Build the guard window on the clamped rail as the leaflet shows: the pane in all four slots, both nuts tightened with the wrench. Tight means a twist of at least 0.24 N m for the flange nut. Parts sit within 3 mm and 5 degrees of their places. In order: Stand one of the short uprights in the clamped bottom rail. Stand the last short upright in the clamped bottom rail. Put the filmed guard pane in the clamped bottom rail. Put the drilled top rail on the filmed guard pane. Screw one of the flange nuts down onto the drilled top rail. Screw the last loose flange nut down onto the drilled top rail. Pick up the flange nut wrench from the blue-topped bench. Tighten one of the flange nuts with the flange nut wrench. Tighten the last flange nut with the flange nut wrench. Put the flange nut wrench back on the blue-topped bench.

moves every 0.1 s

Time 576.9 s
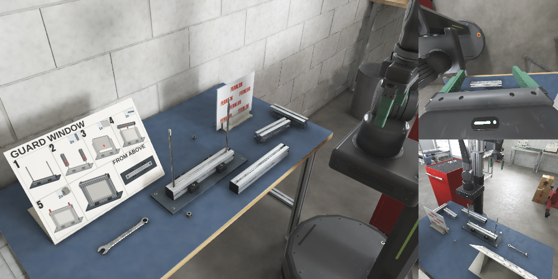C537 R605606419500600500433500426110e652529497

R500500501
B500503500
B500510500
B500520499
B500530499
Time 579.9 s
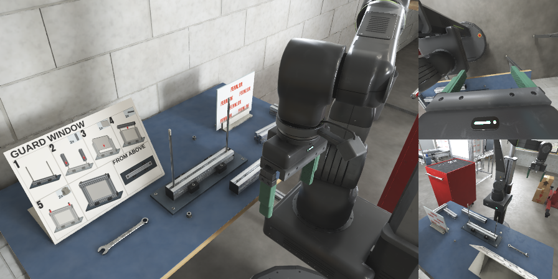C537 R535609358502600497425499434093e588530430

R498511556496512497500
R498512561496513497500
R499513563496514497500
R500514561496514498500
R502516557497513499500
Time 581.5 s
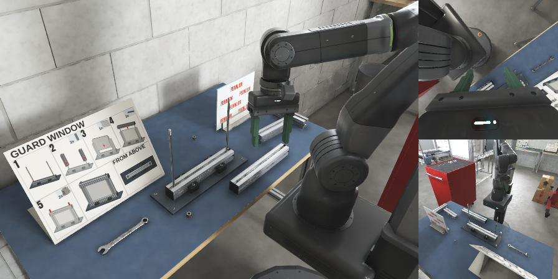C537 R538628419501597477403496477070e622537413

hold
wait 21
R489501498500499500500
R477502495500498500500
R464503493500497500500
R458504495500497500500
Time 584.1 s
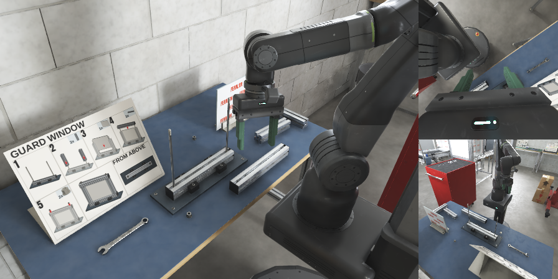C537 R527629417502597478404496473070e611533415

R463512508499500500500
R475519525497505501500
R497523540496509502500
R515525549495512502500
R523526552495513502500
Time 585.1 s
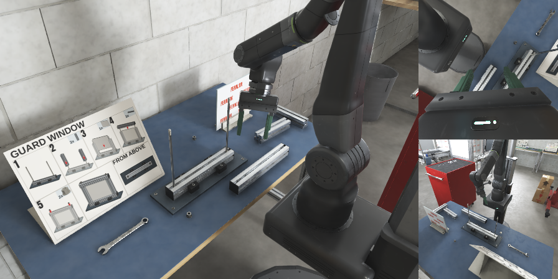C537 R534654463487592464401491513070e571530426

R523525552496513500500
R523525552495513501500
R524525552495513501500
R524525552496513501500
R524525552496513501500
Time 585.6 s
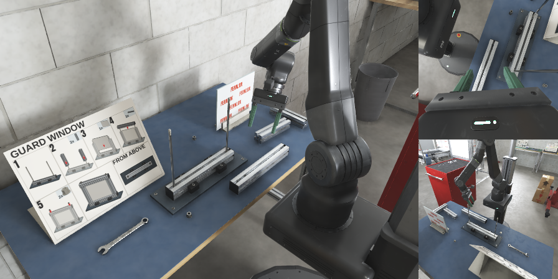C537 R546668491475588459408491537070e564539458

R523525552496513501500
R523525552496514500500
R523524551495514500500
R523524551495513501500
R523524552496513501500
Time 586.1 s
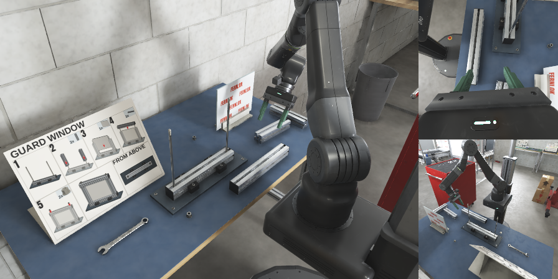C537 R557680517465584458418495557070e571556486

R523524551496513501500
R522524550496513501500
R519522545496512501500
R516518538497510501500
R513513528498507501500
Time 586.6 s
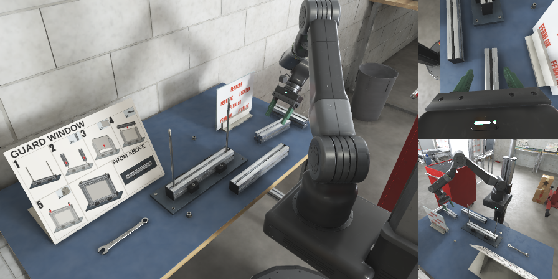C537 R568694545454579460434499575070e580577505

R509509519499505500500
R504504510500503500500
hold
hold
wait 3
R500499498
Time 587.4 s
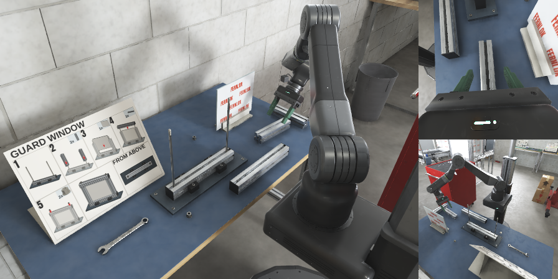C537 R570695549452579461437500577070e583582508

R500498498
hold
hold
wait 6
R498508495
R495517491
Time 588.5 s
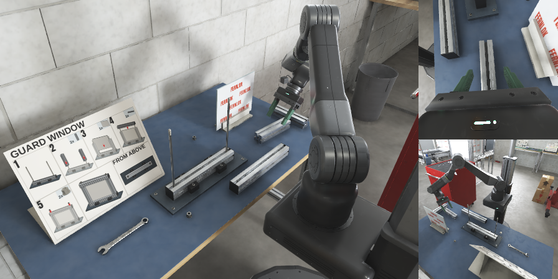C537 R569698548452579461437500577070e582582508

R492520489
R490517491500500500500
R491513492
R494510494
R495508494
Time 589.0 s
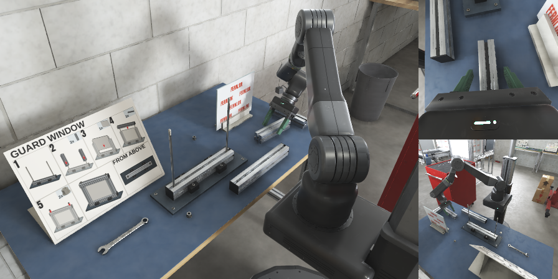C537 R565706544452579461437500577070e580586510

R495508495
R495507495
R496506495
R497503496
hold
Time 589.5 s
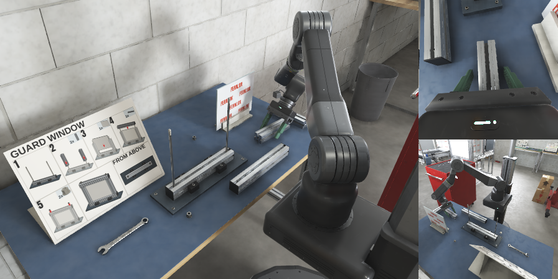C537 R563709542452579461437500577070e578587511

hold
R500499499500500500460
R500500499500500500460
R500500499500500500460
R500499499500500500460
R500499499500500500460
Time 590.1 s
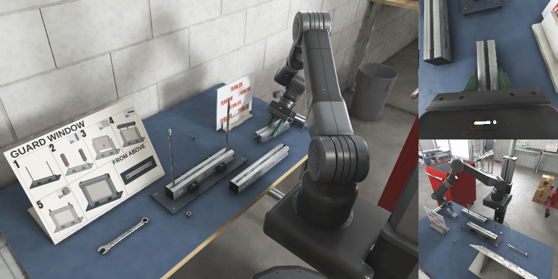C537 R563710542452579461437500577040e578587511

R500499499500500500490
R500499499500500500490
R500499499500500500490
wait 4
R500488499
R500475498501500499500
R497463493504500496500
R492456486507499492500
R485455476512498486500
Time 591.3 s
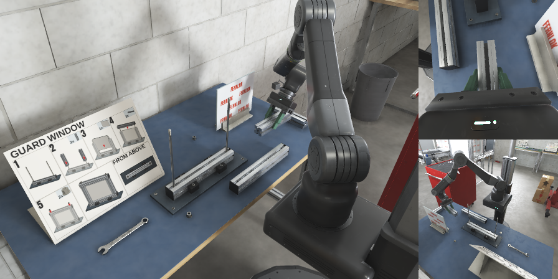C537 R562698540455582464437500577040e576573502

R481457468517498481500
R479458464519498478500
R479457464520498477500
R479457465520498478500
R479456464520498478500
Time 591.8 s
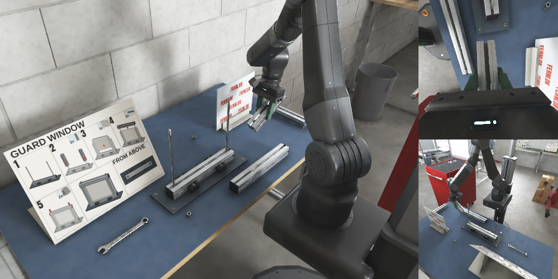C537 R551673521495600498433498575040e560543464

R478455464519498478500
R478455465519498478500
R478455466520499479500
R477455466519499480500
R474457465517499481500
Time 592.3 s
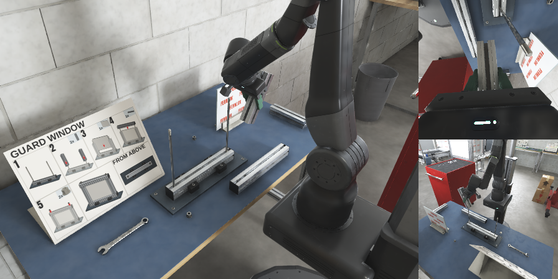C537 R538649502533588534430499571040e559532432

R469460466515499483500
R463464466512499486500
R458468467509500489500
R454474468506500492500
R450478468503500495500
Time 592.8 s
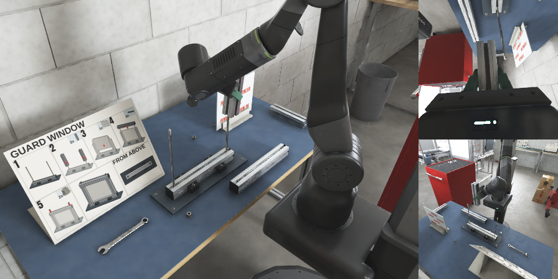C537 R517630483550568553428499569040e552533422

R449481469502501497500
R448482469502501498500
R448482470501501498500
R448482470501500498500
R452484472501500498500
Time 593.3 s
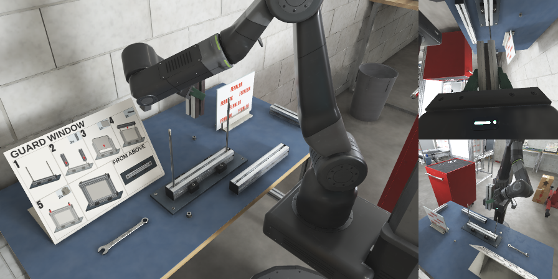C537 R489619466553564556428499569040e537538417

R458487475501501498500
R468495482500501498500
R478504489
R490510495
R497512498500500500500
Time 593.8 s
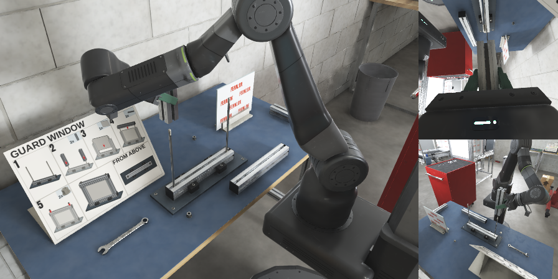C537 R473618456555562556428500570040e524545413

R501508500
hold
hold
hold
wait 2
R502499501
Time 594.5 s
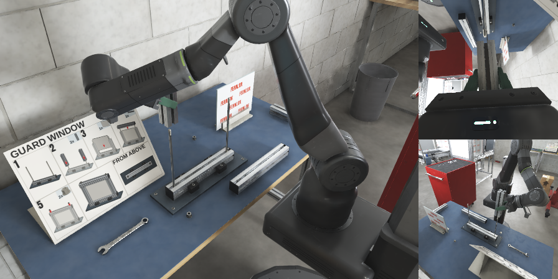C537 R473621456555562556428500570040e523545413

R503499501
hold
R502498500
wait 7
R501500500
R501502499
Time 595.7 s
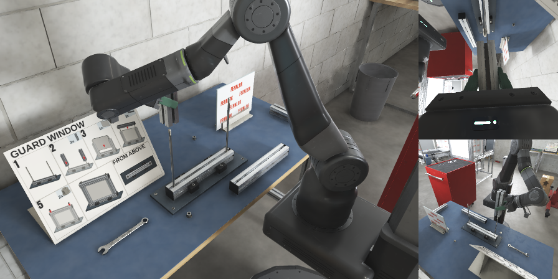C537 R473621457555562556428500570040e523545413

R502504499
R502504499
R501504499
R501504499
R501505499
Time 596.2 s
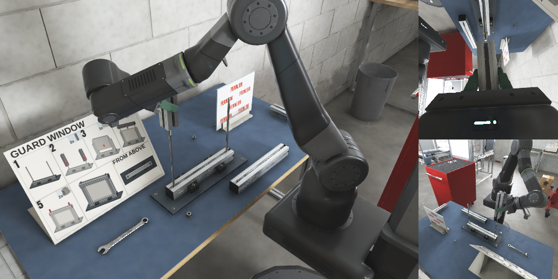C537 R473624456555562556428500570040e522546413

R501504499
R502504499
R502504499
R501505500
R501504500
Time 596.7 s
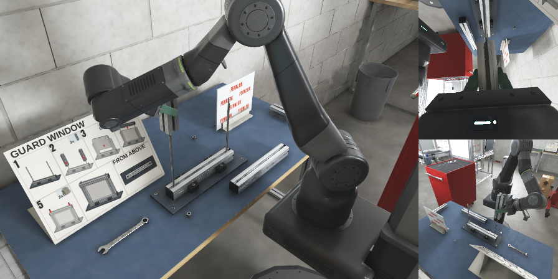C537 R473627456555562556428500570040e521547412

R502502500
hold
R501499500
hold
R501500500
R502507500
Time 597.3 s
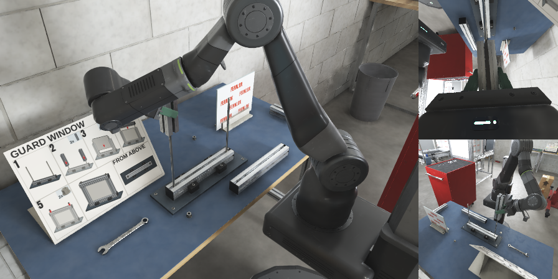C537 R473628456555562556428500570040e520547412

R502518500
R501529500
R501538500
R501544500
R502547500
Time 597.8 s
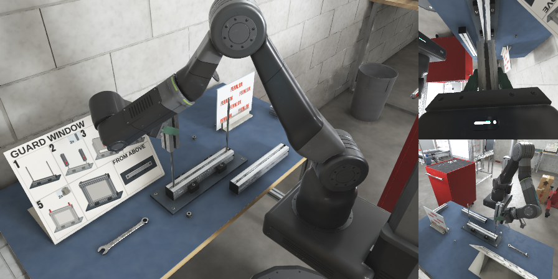C537 R473646456555561556428500570040e512553412

R501548500
R501547499
R502546499
R502545500
R501539500
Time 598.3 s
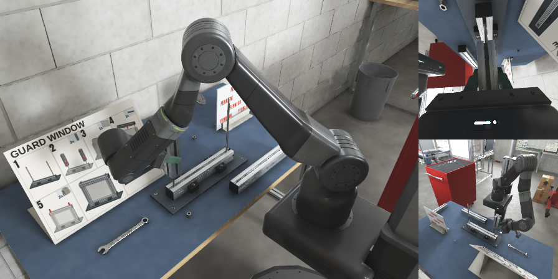C537 R473672456555561557428500570040e499566411

R501530500
R501520500
R501512500
R501507500
R501505500
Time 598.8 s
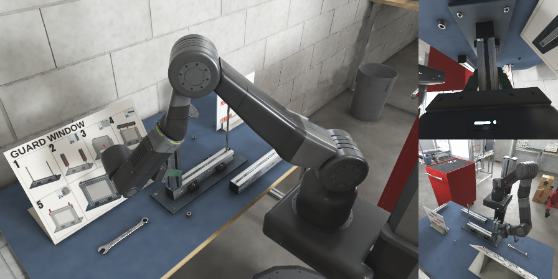C537 R473683456555562556428500570040e494573411

R501503500
hold
hold
R501499500
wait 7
R501499500500500500530
hold
hold
hold
hold
hold
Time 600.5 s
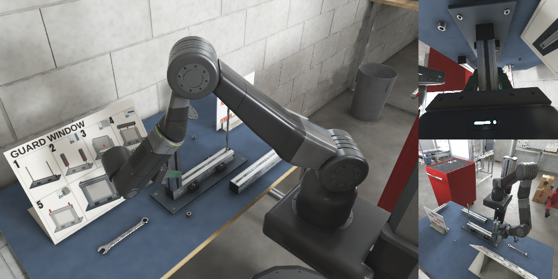C537 R473684456555562556428500570042e493574411

hold
hold
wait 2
R501498499
R495493493
R488485487
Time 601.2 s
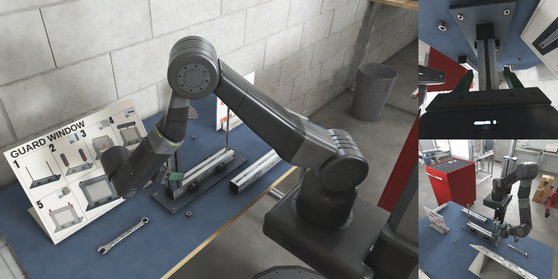C537 R472683455555562556428500570070e493573410

R481476480
R478467476
R484454482
R493443491
R500437499
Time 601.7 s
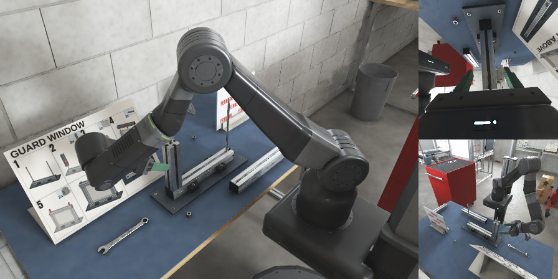C537 R463662445555562556428500570070e500565406

R505436503500501501500
R515441513499503503500
R527450523498506505500
R539468533497508507500
R546485539496509508500
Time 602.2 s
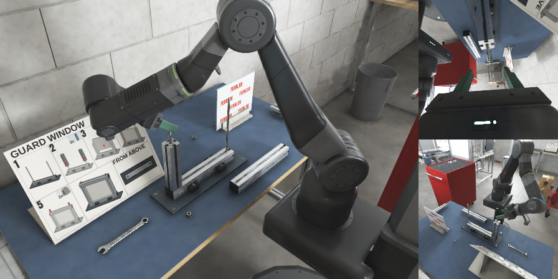C537 R474635454554568550434497575070e520547413

R548496542496510509500
R548500542496510509500
R548501542496510509500
R548501542496510510500
R549501542496510510500
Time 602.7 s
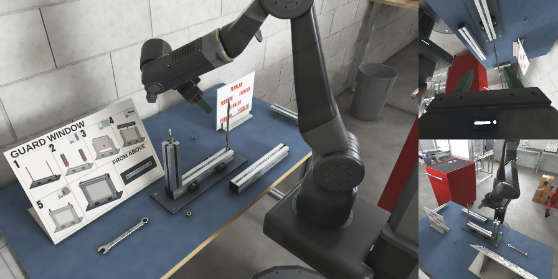C537 R499634478549580534450494586070e540537425

R549501542496510510500
R548501543496510510500
R547500543496510509500
R547500543496510509500
R546501543496510510500
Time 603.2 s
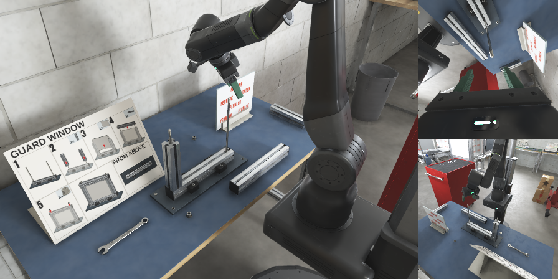C537 R525635501538591518469495595070e555533434

R546501543496510510500
R546501543497510509500
R546505543498511510500
R545511543498512512500
R543519542500513514500
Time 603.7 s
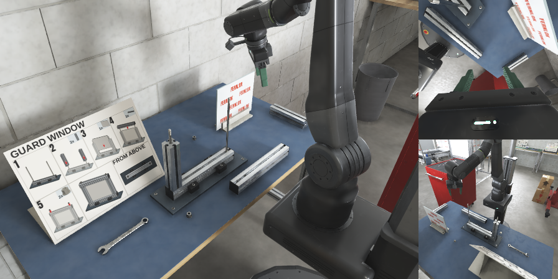C537 R549638525521598505490497599070e563535446

R540527540502515515500
R536535537505517517500
R532541536507518518500
R530545534507518518500
R529547533508518518500
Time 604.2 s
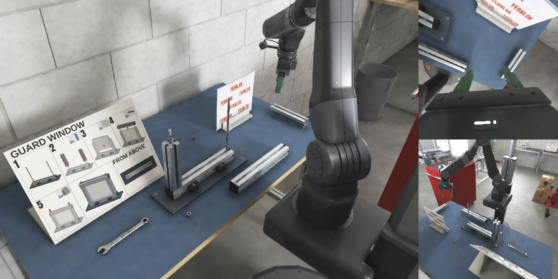C537 R568657546491599510524492597070e571542466

R528547532508519519500
R528547532508519519500
R529547533508519518500
R529545532508518518500
R526540529508516517500
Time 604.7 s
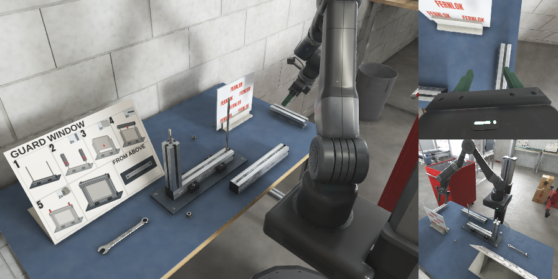C537 R584683564465589531558495581070e587558489

R522534525507514514500
R515525518505511510500
R509516511503507507500
R504507505502503504500
hold
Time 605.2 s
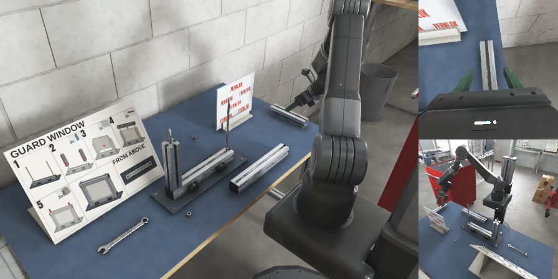C537 R592695572457579544572500570070e598570498

R499500499
hold
hold
hold
hold
R498499498
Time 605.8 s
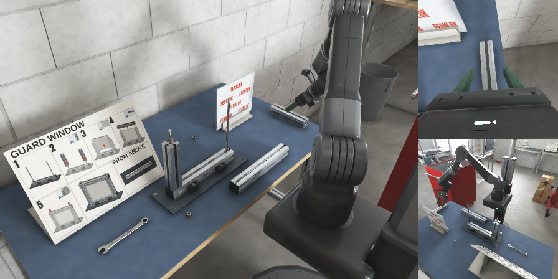C537 R592695573457579544572500570070e598570498

hold
hold
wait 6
R497509502
R495518505500499500500
R493521507
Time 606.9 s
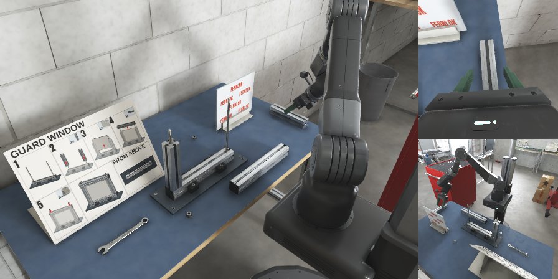C537 R591698573457579544571500570070e597573501

R492517508
R493512506
R494509504
R495508504
R495508504
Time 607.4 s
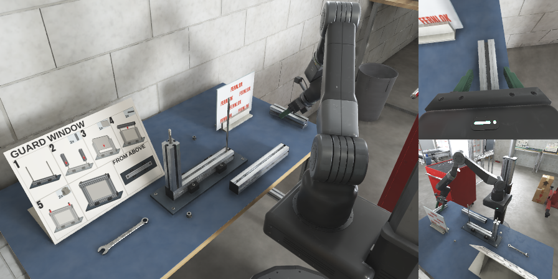C537 R587706577456579543571500570070e596579506

R496507504
R496506503
hold
R499500500
R500499499500499500460
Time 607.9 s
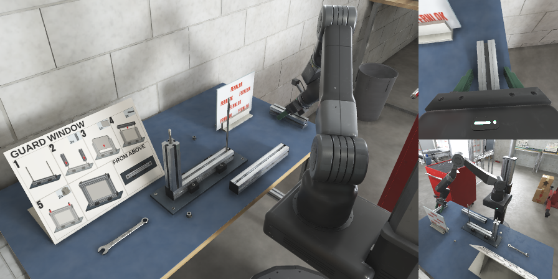C537 R585710579457579543571500570070e595582507

R500499499500499500460
R500499499500500500460
hold
R500499499501500500460
R500499499501500500460
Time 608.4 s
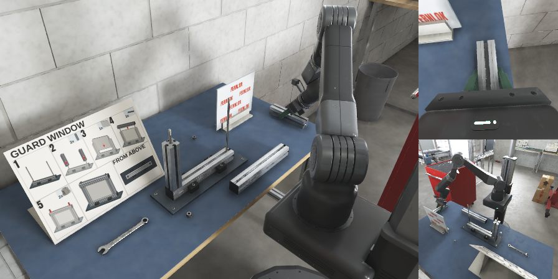C537 R585710579456579543570500571040e595582507

hold
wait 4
R500488499
R500476498501499499500
R497465495502493497500
R492461491503486494500
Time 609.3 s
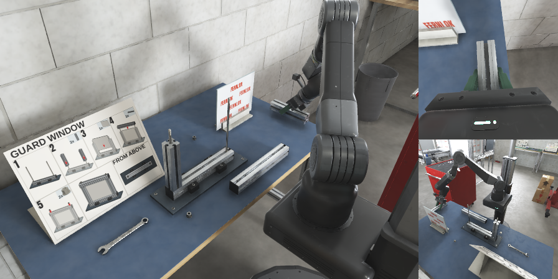C537 R585701578456579543567498574040e594576504

R489465486504479491500
R486472483506474489500
R486476483507472489500
R486478483506472489500
R486479482506472488500
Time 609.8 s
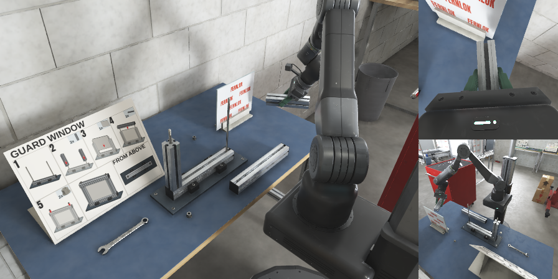C537 R578686570455584530524479595040e587564495

R486479482506472488500
R486478483507472488500
R487478483507472488500
R487479482506473489500
R487479483506473489500
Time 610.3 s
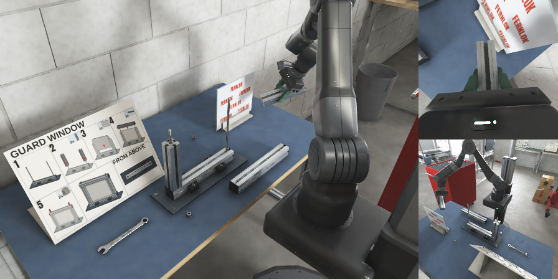C537 R570675561461590519468468589040e580555486

R488479483506472488500
R488478484507472488500
R488478484507472488500
R487479483506472488500
R487479483506472489500
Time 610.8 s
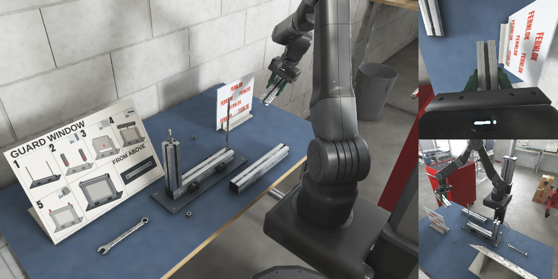C537 R564665553474596513421472555040e573547475

R487478484507472490500
R487478484508472491500
R485478484508472493500
R484478483508471495500
R484478482508471496500
